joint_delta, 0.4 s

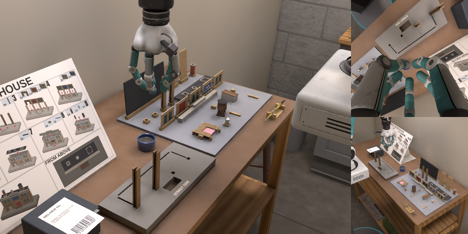R joints -25 21 112 2 48 23, 497 213 268, -2 1 -100, 100 1 -2, 29, tips 0 -23 147, 21 -7 147, 13 18 146, -13 18 146, -22 -7 147. Torso joints 865. Base. Camera -16 952 690, 45 -74 -49, -84 -54 4

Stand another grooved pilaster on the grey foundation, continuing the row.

R606520473487495403501t500500500i500500500m500501500r500501500l499500500 B500500500
